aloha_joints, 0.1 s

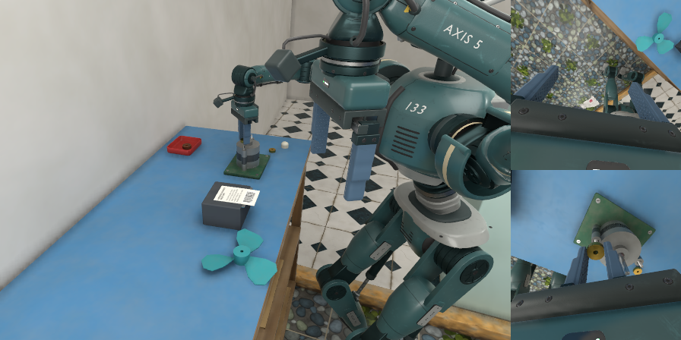R joints 87 66 -82 103 -90 95 -159, 443 -341 131, 0 0 -100, 27 -96 0, 25. L joints 146 48 -120 72 119 -114 20, 441 370 415, 0 0 -100, 0 -100 0, 110. Torso joints 380. Base. Camera 619 746 635, -17 -85 -49, -98 19 1
[2.549, 0.839, -2.103, 1.258, 2.085, -1.985, 0.356, 1.00, 1.518, 1.158, -1.428, 1.804, -1.567, 1.664, -2.771, 0.23, 0.380, 0.000, 0.000, 0.000]

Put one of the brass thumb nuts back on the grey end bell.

[2.549, 0.839, -2.103, 1.259, 2.085, -1.985, 0.356, 1.00, 1.506, 1.158, -1.433, 1.802, -1.575, 1.651, -2.776, 0.14, 0.380, 0.000, 0.000, 0.000]
